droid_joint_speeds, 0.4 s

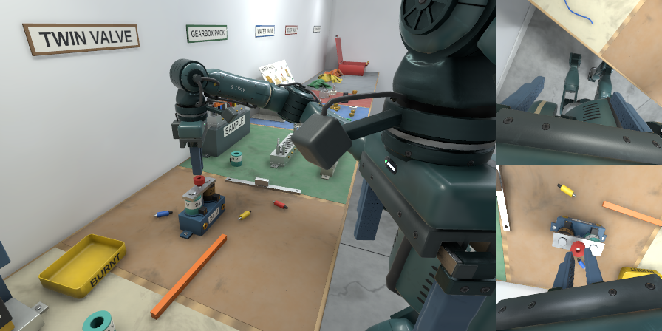R joints 112 43 -90 78 -77 108 -146, 511 -270 154, -1 -1 -100, -6 100 -1, 17. L joints 152 40 -98 113 -34 100 -105, 256 133 258, 0 0 -100, 0 -100 0, 110. Torso joints 251. Base. Camera 377 313 453, 2 -89 -45, -100 -3 0

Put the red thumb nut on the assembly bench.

[0.07, 0.01, -0.14, 0.01, 0.07, -0.08, 0.42, 0.61, 0.00, 0.00, 0.00, 0.01, 0.00, -0.01, 0.00, 0.00, 0.002, 0.000, 0.000, 0.000]
